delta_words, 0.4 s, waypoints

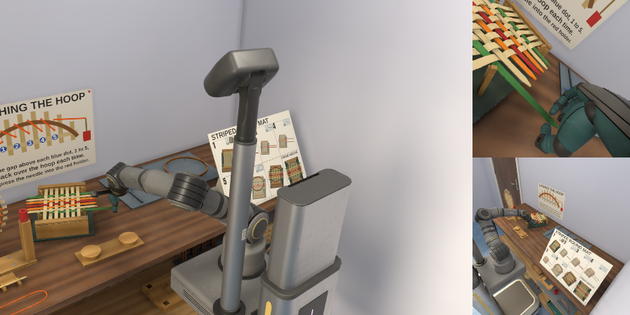R -331 935 1374, -1 100 0, -29 -1 96, 9, tips 15 24 90, 15 55 92, 5 37 62. Base. Camera 990, 4 46 89, 100 -8 0

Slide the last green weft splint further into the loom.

R left 1 down 2 away 4 tipaway 0t500499500i500500500m500500500 B500500500
